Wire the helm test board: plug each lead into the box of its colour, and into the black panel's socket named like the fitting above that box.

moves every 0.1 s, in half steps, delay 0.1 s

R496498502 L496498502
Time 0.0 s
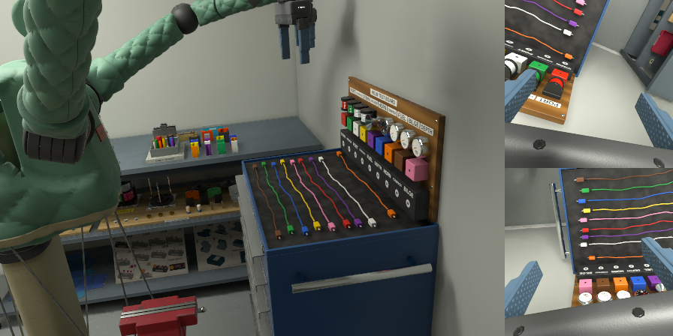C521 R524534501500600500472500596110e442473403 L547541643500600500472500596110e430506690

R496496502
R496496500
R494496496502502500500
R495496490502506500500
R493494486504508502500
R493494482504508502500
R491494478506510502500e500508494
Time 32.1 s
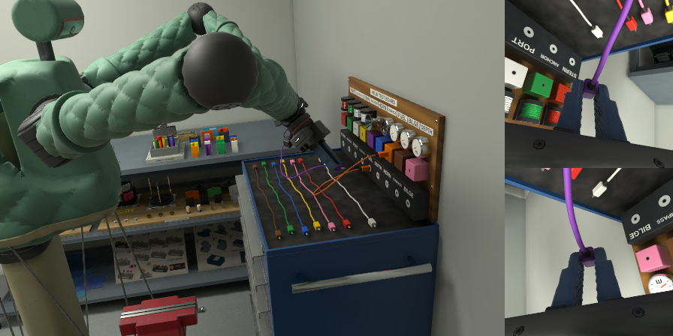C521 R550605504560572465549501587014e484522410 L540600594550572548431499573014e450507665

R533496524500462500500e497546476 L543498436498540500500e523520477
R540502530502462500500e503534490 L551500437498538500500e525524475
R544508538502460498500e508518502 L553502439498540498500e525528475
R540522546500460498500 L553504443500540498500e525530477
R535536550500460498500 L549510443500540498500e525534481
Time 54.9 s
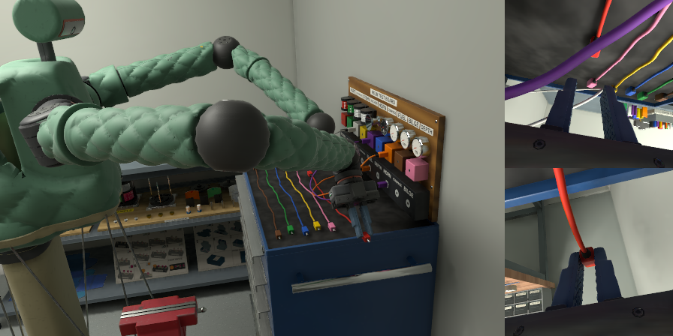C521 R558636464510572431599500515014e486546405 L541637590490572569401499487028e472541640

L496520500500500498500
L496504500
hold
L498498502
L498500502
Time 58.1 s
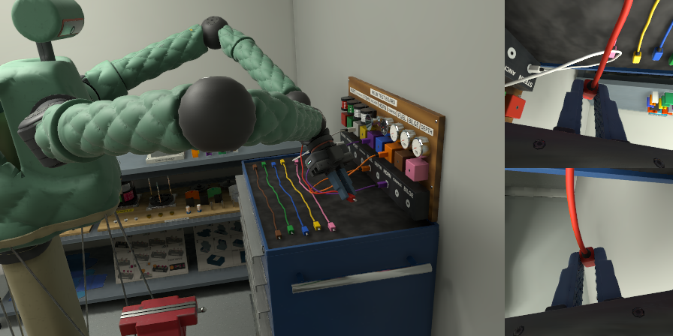C521 R550611486540572444581500558014e483534405 L536608601522572566405500532014e457515660

R482462607500468500500 L488452579500534500500e444472575
R484474613500468500500 L490464584500532500500e442482577
R488482616500470500500 L491478586500532500500e444494575
R492490614500472500500 L496488582500530500500e446504573
R498496614500472500500 L502496580500530500500e448512569
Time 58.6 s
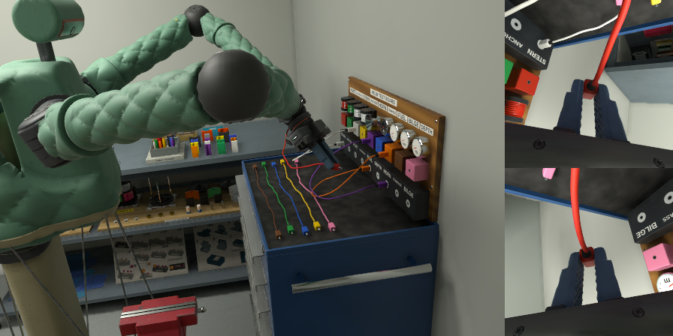C521 R547605515554572456562501578014e492528420 L535600622540572556419500558014e439508681

R502496616502472500500 L506496578500530500500e448516567
R506496616502472500500 L510496573500530500500e453520562
R510496617500470500500 L514498569500530498500e455522556
R516496617500468498500 L523498565500532498500e459524548
R520498613500468498500 L527498557500532500500e466526540
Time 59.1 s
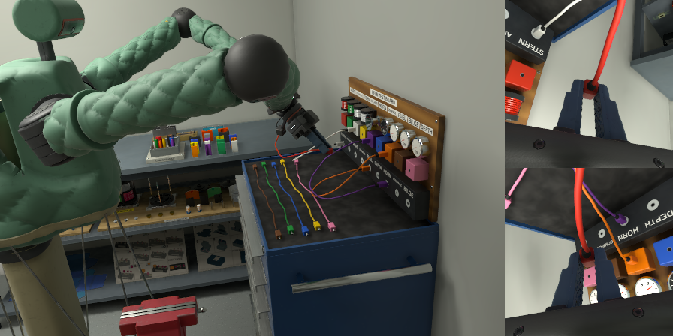C521 R549605542563572470542501591014e500525441 L538600639553572545436500577014e424510698

R526504614502468500500 L534496544500534500500
R528510612502466500500 L536500530500536500500e480548537
R525522605500464500500 L536506510500538498500e490562534
R521536601500462500500 L535512490498538498500e503554520
R517552595502464500500 L534516464500538498500
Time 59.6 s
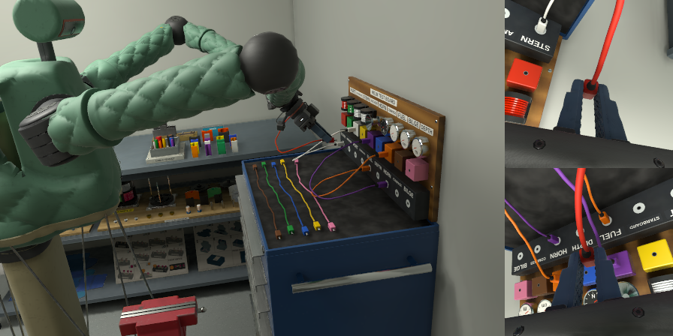C521 R556609572569572490513501599014e506528459 L547602648565572526463500593014e417520707

R520560585502466498500 L535518446500534500500
R528572572502472500500 L541524438500528500500
R537574556502480500500 L549524446500520500500e558522463
R548568541 L558522465500512500500e560520459
R557556529500496498500 L561516483e558522459
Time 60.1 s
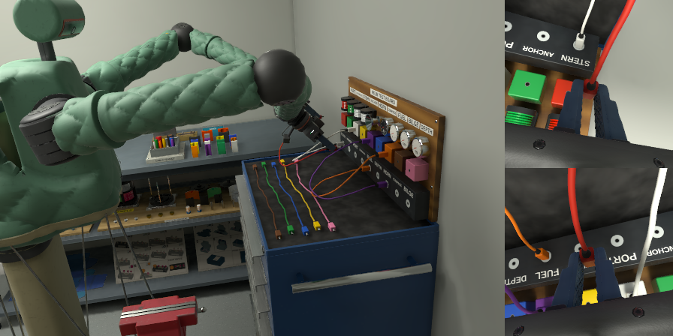C521 R563627592569572507489500599014e510540472 L559608636569572509487500599014e427524702

R552540531 L556510497e550520463
R542528536 L544506502
R528512534 L530500502
R517502521 L518496501
R506496508
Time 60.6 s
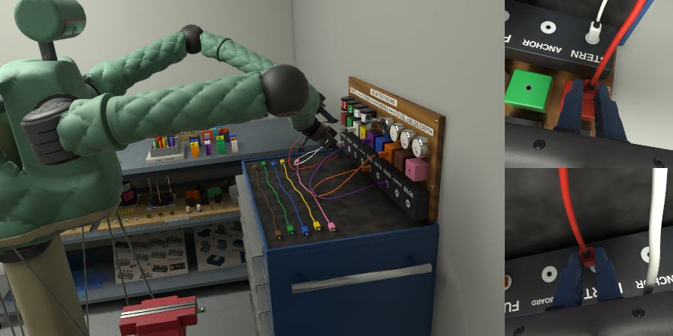C521 R575635601569572508489500599014e511546482 L571611636569572508488500599014e433526697

hold
hold
hold
R500498498
hold
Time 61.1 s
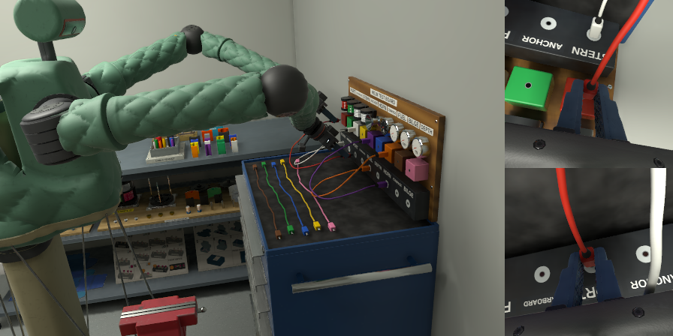C521 R576635602569572508489500599014e512546483 L572611636569572508488500599014e433526696

R500498496 L498498496
R500498494 L498496494
L498496492
hold
R498496496
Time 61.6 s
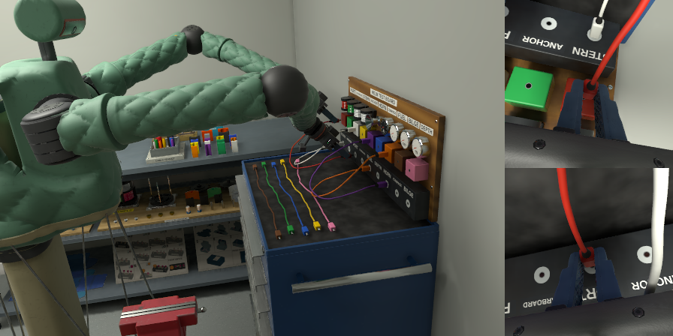C521 R576635601569572508489500599014e512546482 L572611635569572508488500599014e434526696

hold
hold
R502496498 L502496498
R506496498502500502500 L506496498500502500500
R510496499 L510496499
R512498497 L512498499
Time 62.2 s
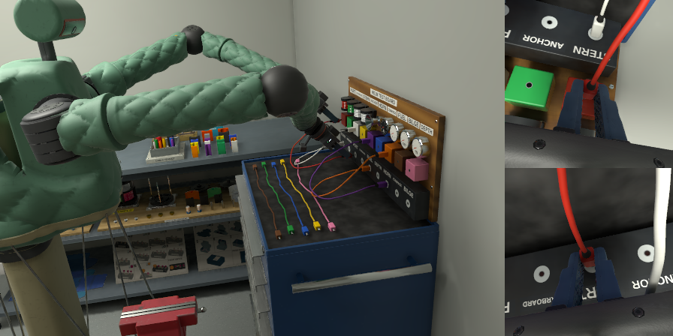C521 R577635601569572508489500599014e512546482 L573611636569572507489500599014e434527696

R514498499 L514498499
R518498499 L516498499
R520498499 L518500501
R522500499 L520500501e525514479
R524500499 L520500501e523510479
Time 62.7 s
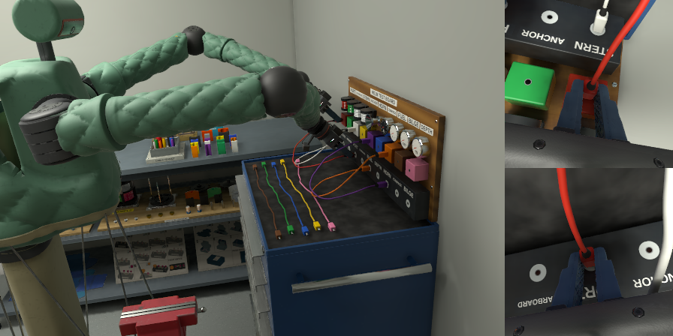C521 R579635602568573508489500599014e512547483 L576611636568573507489500599014e437527694

R522500499 L518500501
hold
hold
hold
R508498498 L508500500
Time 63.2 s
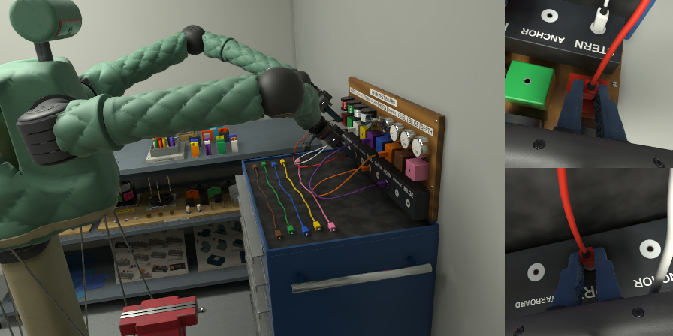C521 R580635602569572508489500599014e512548484 L576611636568573508488500599014e437527693

R500498498500498500511 L502498500500500496511
L500498498
R500498496 L500498498
hold
R496496494 L492492496
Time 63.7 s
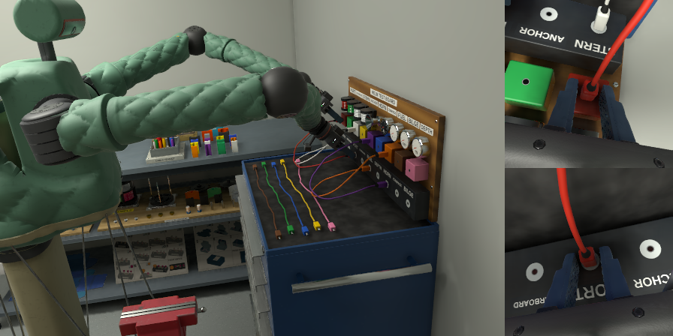C521 R580635602570571509488500599025e512547483 L577612636569572508488501599025e437527694

R486492493 L482488495
R474488493 L472484495
R452474491e498488500 L450476493e487494511
R430460490500502502500 L430468490e473486521
R411448485 L410470489e467484524
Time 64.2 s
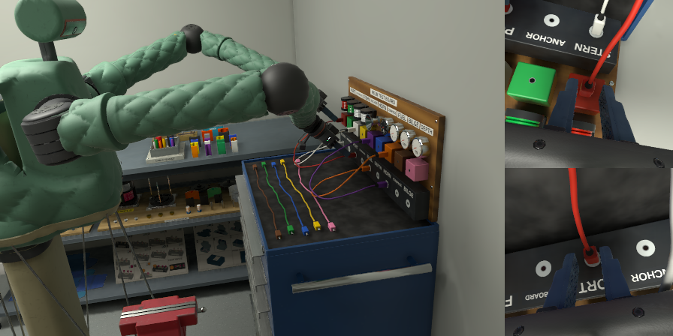C521 R569630600569572508488500599025e511542480 L565607634569572508489501599025e430524698

R403444479500506500500 L402480493500496500500
R414436463500516500500 L410488499502490500500
R431434446500526502500 L428496506502484502500
R454440427500534502500 L454500508500478502500e502500498
R475452411500540500500 L474500505500474502500
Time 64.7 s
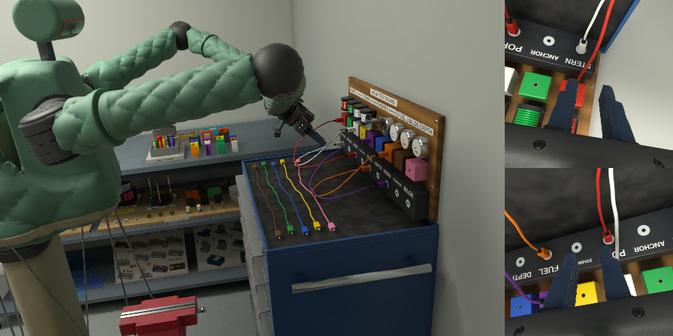C521 R551614588569572495508500600025e509532472 L547605636568572516476500597025e421521705

R487470397500542500500 L488498493500472500500
R492482389500542500503 L497498484500472500503
R492490381498540500500 L499498472500474500500
R492494377498540500500e491504445 L502496466500474500500
R490498379500538500500e489506443 L500496460502476500500
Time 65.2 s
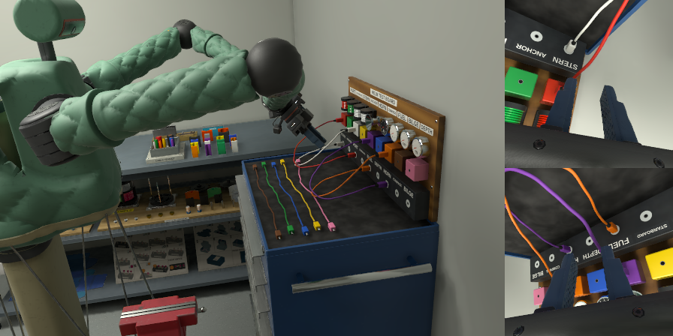C521 R549611559563572471542500591028e506529457 L547605631562572532453501588028e428520699

R490498377500538500500 L502496454502476500500
R490502379500536500500 L503496450500476500500e561502439
R492506381500536500500 L503498450500476500500e559502437
R490516383498536502500 L503500450500476500500e559506437
R490524385498538502500 L503502450500476500500
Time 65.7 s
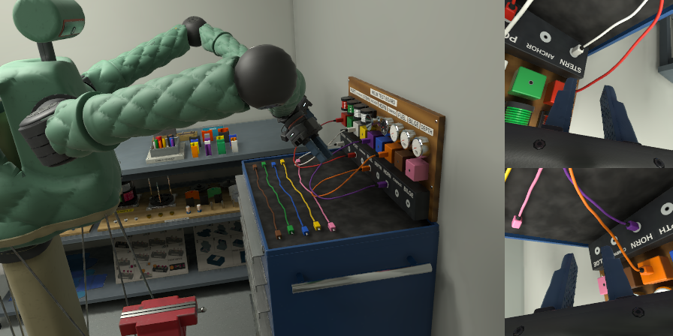C521 R547613531552572454566500575028e501532438 L548605619554572543437500578028e441518685

R490534393500538500500 L502502456500474500500
R485546399500540500500 L502504464500474500500
R483558413498542500500 L501504472500474500500
R484562429498540500500 L499506482500474500500e539516450
R485564445498540500500 L496508494500472500500
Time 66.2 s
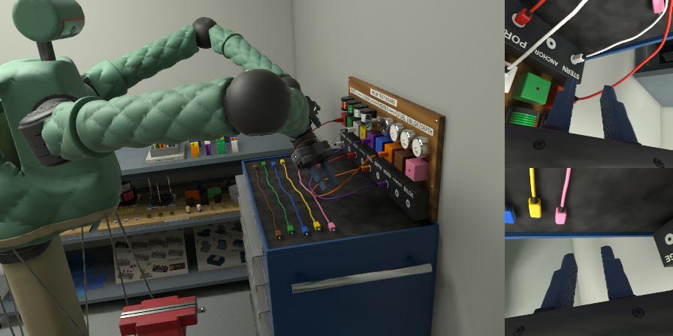C521 R544629505530572438590500544028e497541425 L549607610541572556419500559028e451520672

R488556459500540500500e510542509 L496504502500472500500
R489546475500540500500 L495504512500474500500
R491536487500538500500 L495502516500476500500
R492524496500528500500e515522527 L495500516500482500500
R494512500500518500500e513502527 L495498510500488500500
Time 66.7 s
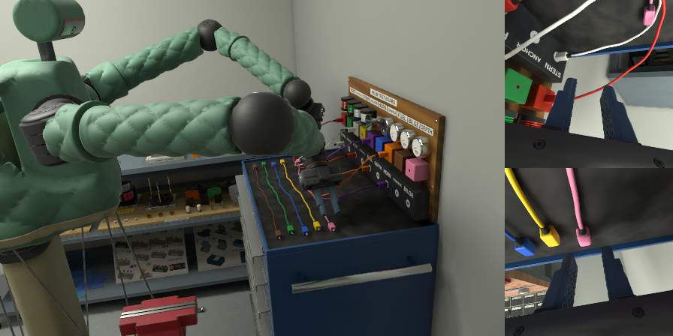C521 R543640499510572431599500514028e499549427 L549609612529572563409500542028e455523668

R496502502
hold
hold
hold
hold
hold
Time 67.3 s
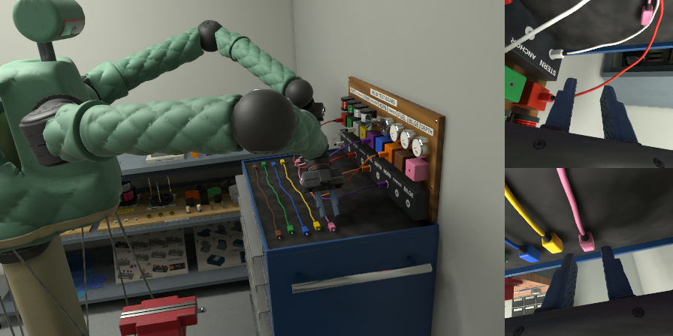C521 R543640499508572431599501512028e499548428 L549609612528572564408500540028e455523667

L496498506
R496496504
hold
hold
hold
R498500498 L498498502
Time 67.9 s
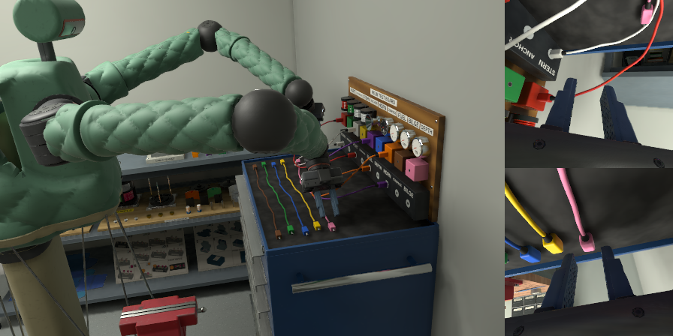C521 R543640500508572431599501512028e499548428 L548609613528572564408500540028e455523668

R498506496
R498514492
R499520488498500498500
R499520486
R499514490
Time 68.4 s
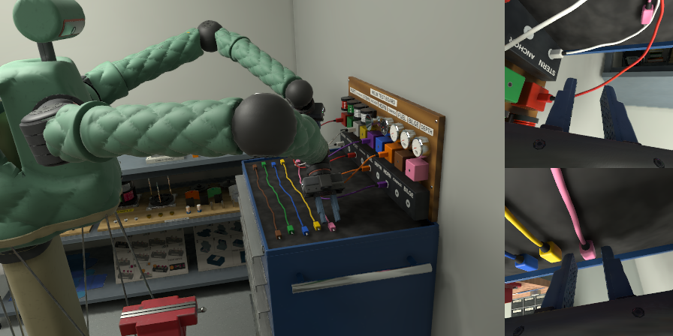C521 R543644497509572431599500512028e499550427 L549609613528572564408500540028e455523668

R498506496
hold
R498498502
R498498502500500500472
hold
hold
